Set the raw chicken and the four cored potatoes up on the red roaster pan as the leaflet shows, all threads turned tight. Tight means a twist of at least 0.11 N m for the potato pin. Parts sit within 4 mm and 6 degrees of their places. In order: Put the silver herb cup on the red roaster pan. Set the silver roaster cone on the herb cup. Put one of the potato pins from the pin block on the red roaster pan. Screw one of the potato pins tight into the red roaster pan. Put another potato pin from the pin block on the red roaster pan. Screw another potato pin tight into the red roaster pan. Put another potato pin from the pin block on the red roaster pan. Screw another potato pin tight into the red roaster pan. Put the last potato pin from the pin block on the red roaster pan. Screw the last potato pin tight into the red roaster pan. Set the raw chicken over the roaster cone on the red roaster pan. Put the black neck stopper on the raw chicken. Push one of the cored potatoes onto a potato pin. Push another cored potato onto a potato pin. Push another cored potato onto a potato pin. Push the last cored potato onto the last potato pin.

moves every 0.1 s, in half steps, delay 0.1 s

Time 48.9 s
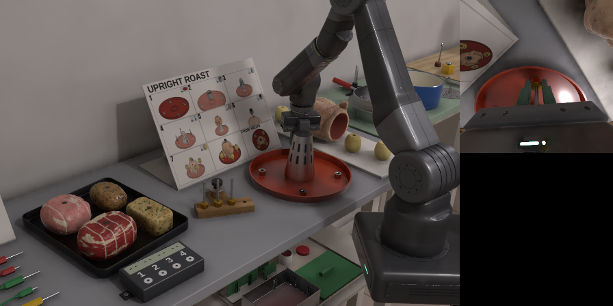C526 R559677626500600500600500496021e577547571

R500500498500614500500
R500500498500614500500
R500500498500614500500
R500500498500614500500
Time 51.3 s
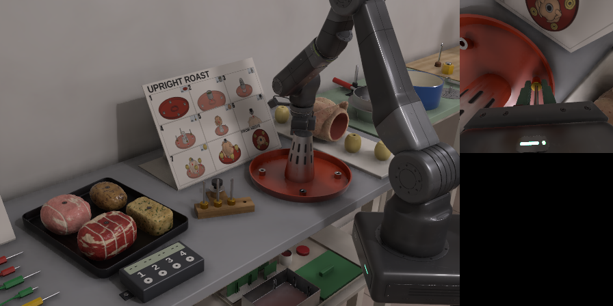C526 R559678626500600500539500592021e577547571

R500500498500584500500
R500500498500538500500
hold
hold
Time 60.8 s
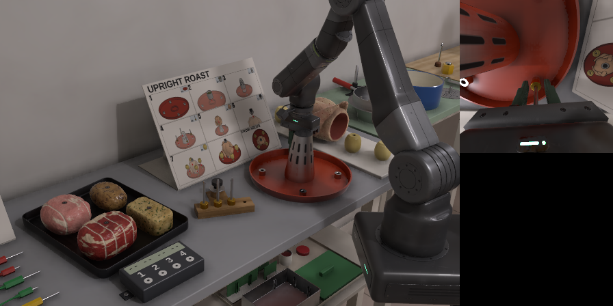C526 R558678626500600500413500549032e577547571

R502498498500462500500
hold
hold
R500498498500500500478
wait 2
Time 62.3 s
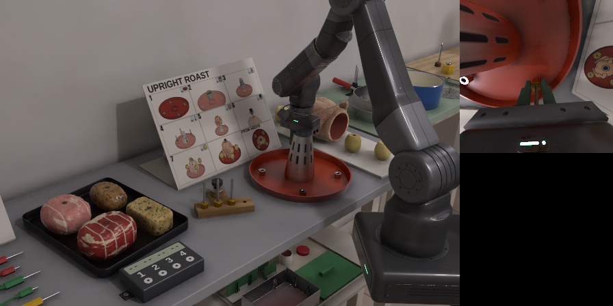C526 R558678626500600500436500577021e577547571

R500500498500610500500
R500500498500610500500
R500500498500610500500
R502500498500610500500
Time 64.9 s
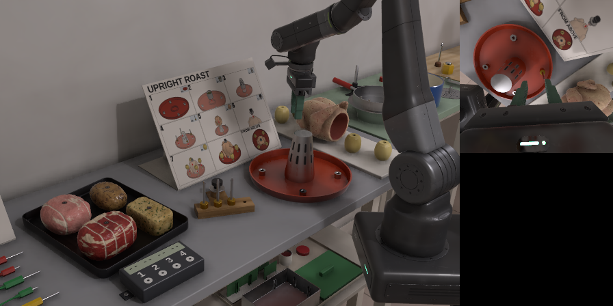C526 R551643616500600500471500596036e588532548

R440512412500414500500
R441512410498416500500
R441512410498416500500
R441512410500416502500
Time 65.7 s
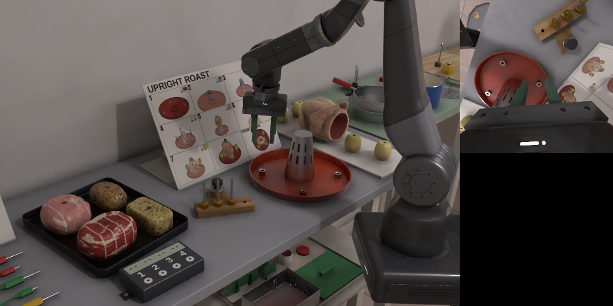C526 R525648578500600500400500500036e581531533

R441512410500414500500
R444512412498414500500
R446512418498416500500
R454516429498418502500
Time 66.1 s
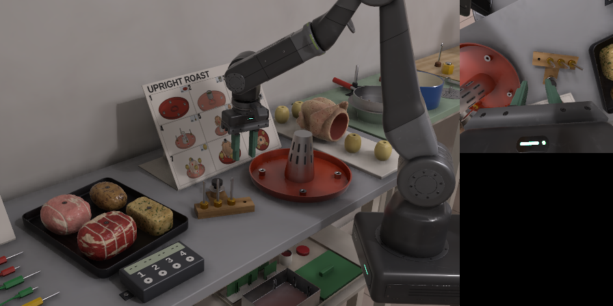C526 R513651560501600501420501440036e575532527

R469522453498428502500
R483526478500446500500
R495518493500470500500
hold
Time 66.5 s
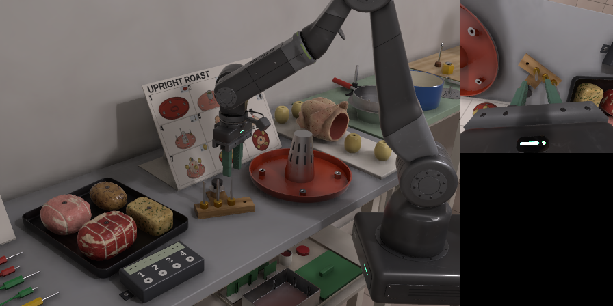C526 R508656553500600501450501413036e570534525

hold
hold
hold
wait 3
R502506500500492500500
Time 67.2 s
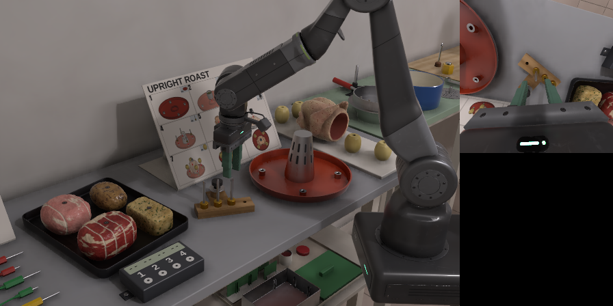C526 R508656553500600500451500413036e570534525

R502516500500482500500
R502526502500472500500
R502530500500468500500
R504530500500466500500
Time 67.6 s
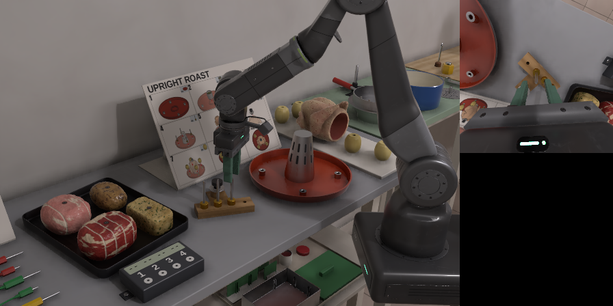C526 R508661553500600500467500406036e567536526

R504532500500464500500
R502532500500464500500
R500532500500464502500
R502532500500464500500
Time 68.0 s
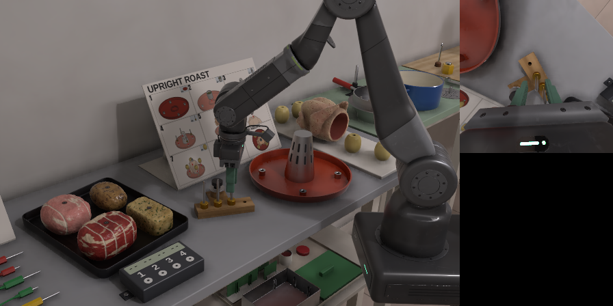C526 R508668553500600500494500400036e562539527

R502530500500466500500
R502530498500466500500
R502528498500468500500
R502524500500474500500
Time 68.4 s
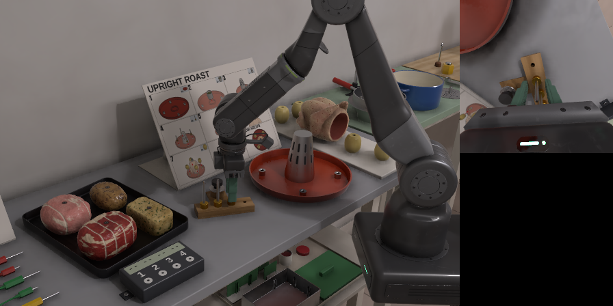C526 R508675553500600500519500402036e557542528

R502516500500480502500
R504508500
hold
R502500500500500500500
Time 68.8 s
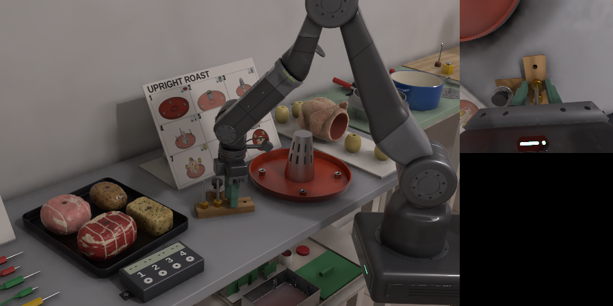C526 R508678553500600500528500404036e555543528

hold
R502498500500500500478
hold
hold
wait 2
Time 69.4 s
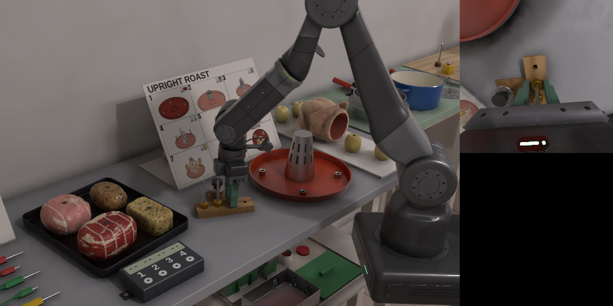C526 R508677553500600500528500404021e555543528

hold
R502494500
R502472500500500500504
R510450501
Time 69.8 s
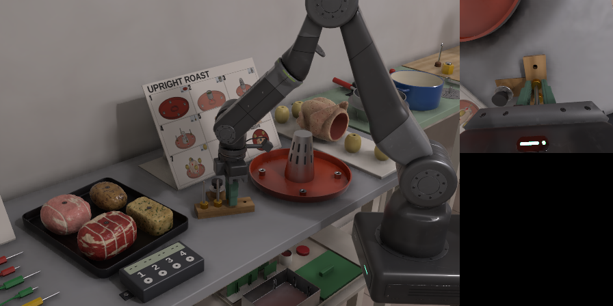C526 R508675553500600500528500404021e557542528

R543450507
R580466513500496500500
R601482517500476500500
R609494520502456500500
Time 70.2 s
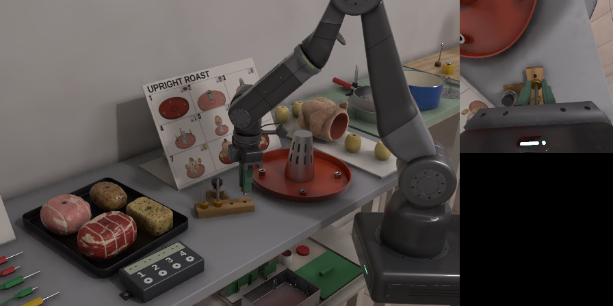C526 R523668556499600500535500406021e570535528

R611500520502446498500
R611502520500444498500
R609502522500444500500
R609502524500444500500
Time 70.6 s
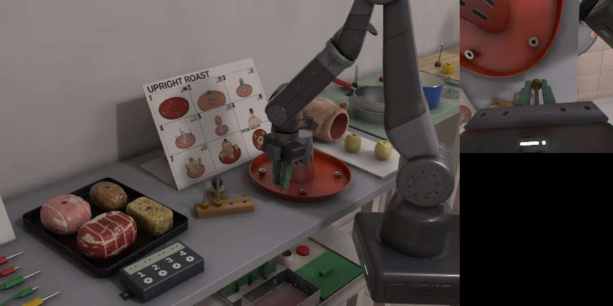C526 R546668561499600500569500428021e582530530

R608500532502442500500
R603502543502442498500
R593502558502444498500
R583502571502444498500
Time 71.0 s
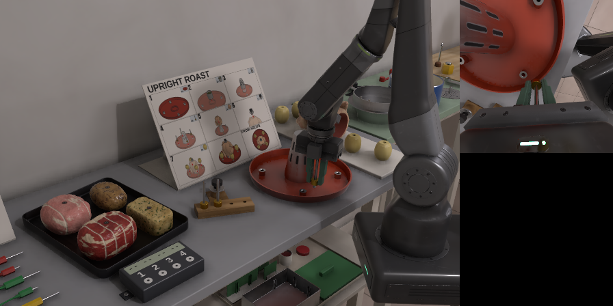C526 R568669570499600500593500463021e591528533

R572502584502444500500
R561502592502444500500
R549500595502442498500
R537502592502444498500
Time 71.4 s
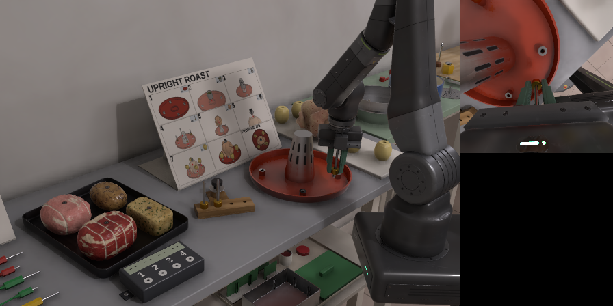C526 R581669588499600500600501504021e594530544

R524512568502450498500
R513520541502460500500
R504514516502476500500
R500504504
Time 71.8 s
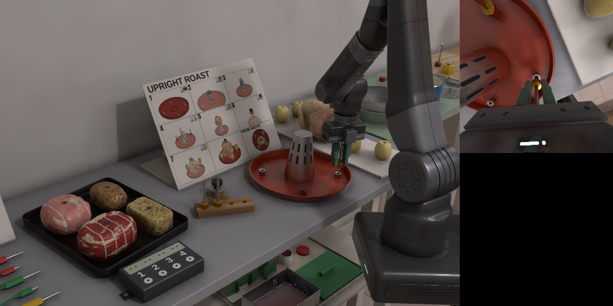C526 R585672598500600500595500532021e593533553

hold
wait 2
R500500498
R498500498
hold
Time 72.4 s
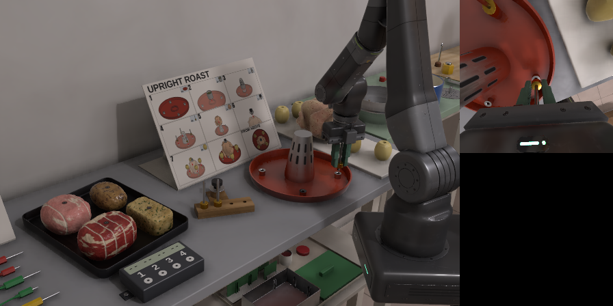C526 R585673598500600500595500533021e593533554

hold
hold
R500502496
R500506496
R500508496
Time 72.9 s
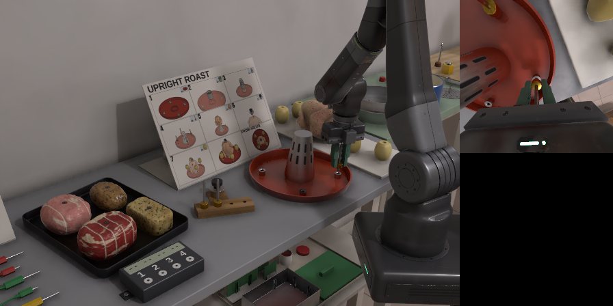C526 R585673598500600500595500533021e592534554

R502510496
R502510498
R500510498
R500510498
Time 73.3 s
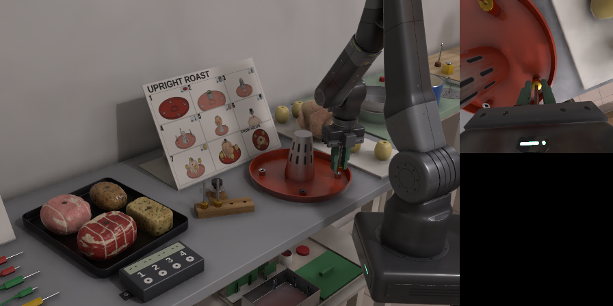C526 R585675598500600500595500533021e591535556

R500508498
hold
hold
R500502498500546500500
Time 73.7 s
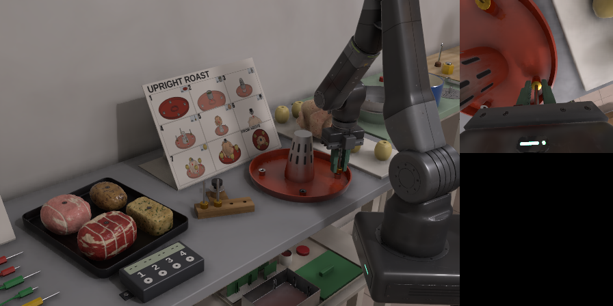C526 R585676598500600500595500533021e590535557

R500502498500592500500
R498502498500612500500
R498502498500614500500
R498502498500614500500
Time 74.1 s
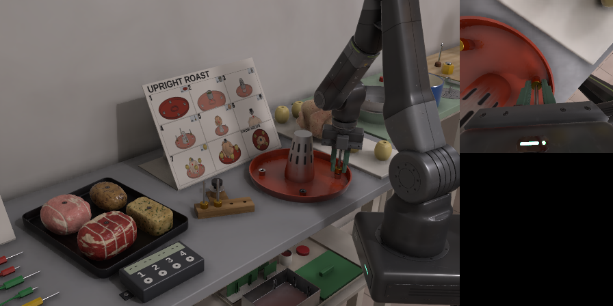C526 R585677598500600500592500460021e590535557

R498504498500616500500
R498504498500616500500
R498504498500614500500
R498504498500614500500
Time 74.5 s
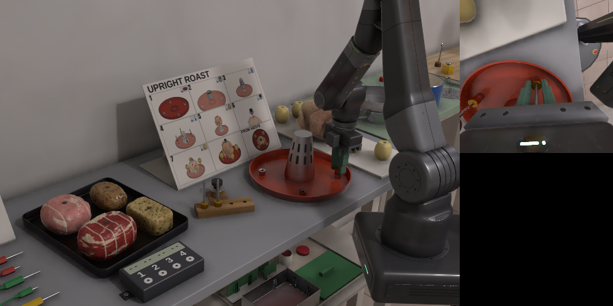C526 R585677598500600500531500405021e590535557

R498504498500614500500
R498504498500614500500
R498504500500616500500
R498504500500616500500
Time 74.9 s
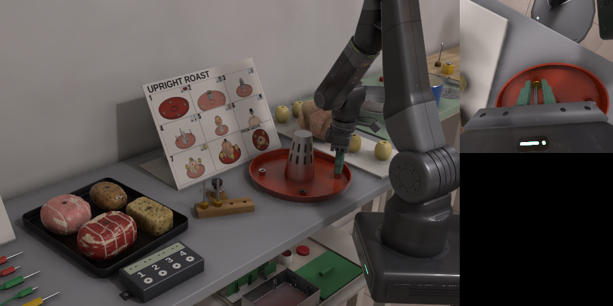C526 R585677598500600500450500413021e590535557

R498504500500614500500
R498504500502614502500
R498504500502616500500
R498504500500616500500
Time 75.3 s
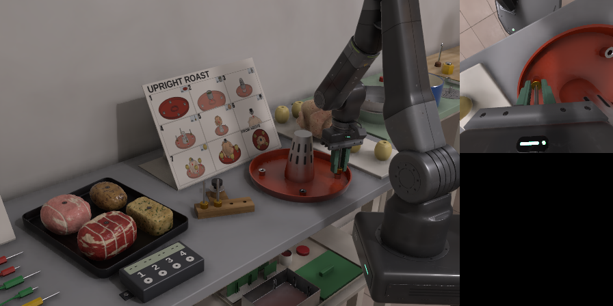C526 R585677598500600500402500480021e590535557

R500504500500614500500
R500504500500614502500
R500504500502614502500
R500504500500614500500
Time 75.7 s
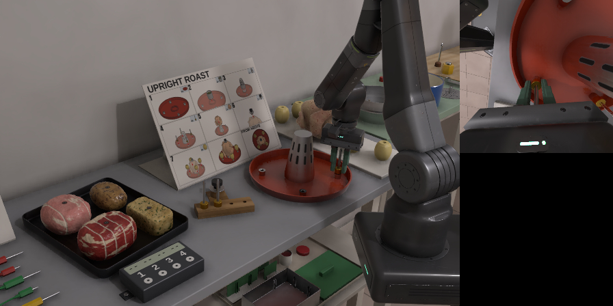C526 R585677598500600500420500559021e590535557

R500504500500614500500
R500504498500616500500
R500504498500616500500
R500504498500614500500
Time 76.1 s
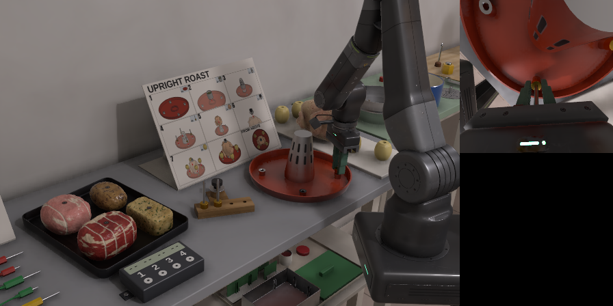C526 R585677598500600500491500600021e590535557

R500504498500614500500
R500504498500614500500
R500504498500608500500
R500504498500568500500
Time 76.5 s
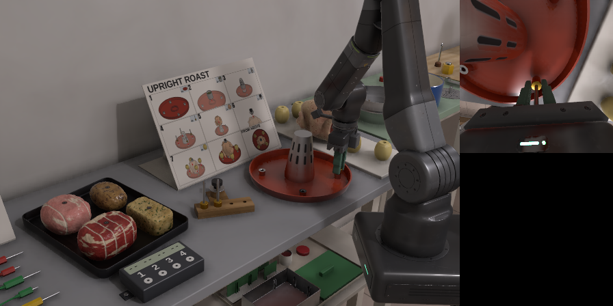C526 R585677598500600500567500575021e590535557

R500504498500526500500
hold
hold
R500498498
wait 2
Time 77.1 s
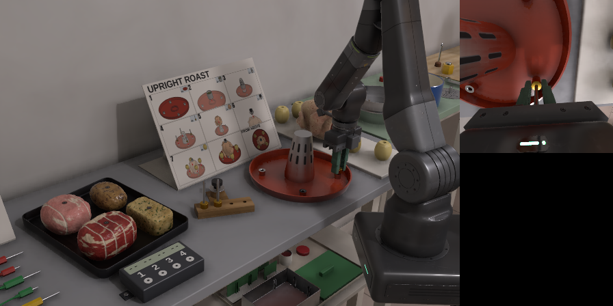C526 R585677598500600500575500567021e590535557

hold
R500500498500500500511
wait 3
R500498498500496500500
R500500498500462500500
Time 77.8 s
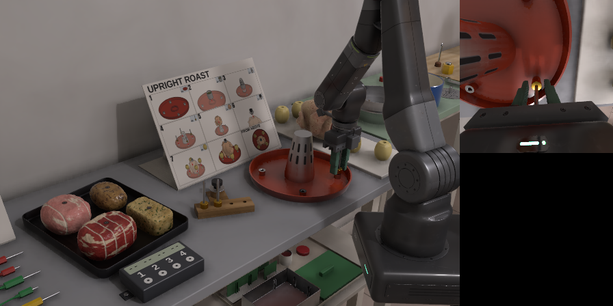C526 R585677598500600500574500567032e590535557

R500502498500418500500
R500504498500394500500
R500502498500388500500
R502500498502386500500
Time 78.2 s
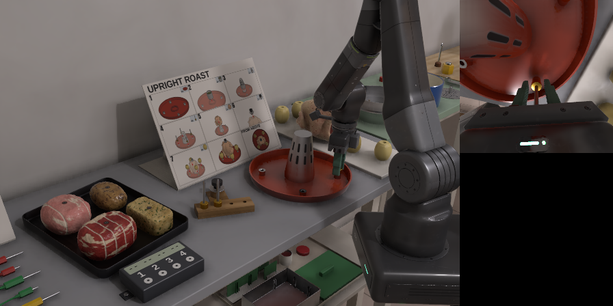C526 R585678598500600500523500597032e590536558

R502498498502386500500
R500498498500386500500
R500498498500386500500
R500500498500386500500
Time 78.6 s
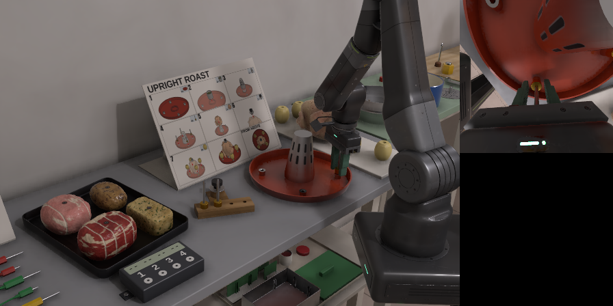C526 R585677598500600500443500582032e590535558

R500500498500386500500
R500500498500388500500
R500498498500388500500
R500498498500386500500
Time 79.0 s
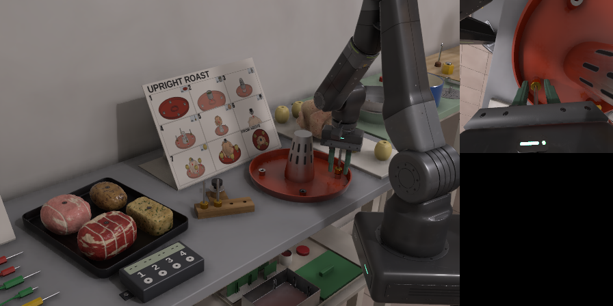C526 R585677598500600500401500512032e590536558

R500500498500386500500
R502500498500386500500
R502498498502386500500
R500498498502386500500
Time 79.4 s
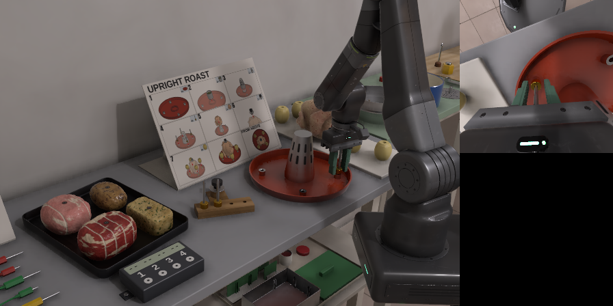C526 R585677598500600500425499433032e590535558

R500500498500386500500
R500500498500386500500
R500498498500386500500
R500498498502386500500
